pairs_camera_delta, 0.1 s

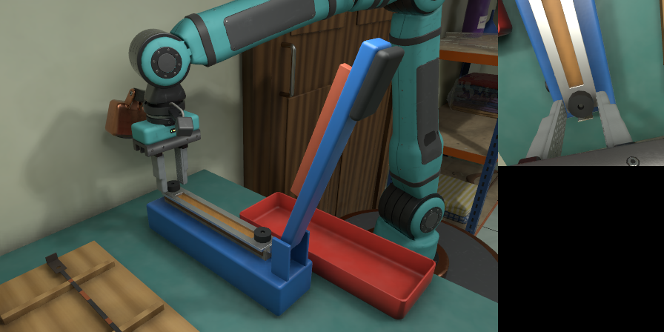R -143 28 716, 1 90 43, -71 31 -63, 34. Camera 442, 0 -90 -43

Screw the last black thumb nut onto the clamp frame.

position x=+0 y=+0 z=+0 rotation rx=-0.2 ry=-31.9 rz=-15.5
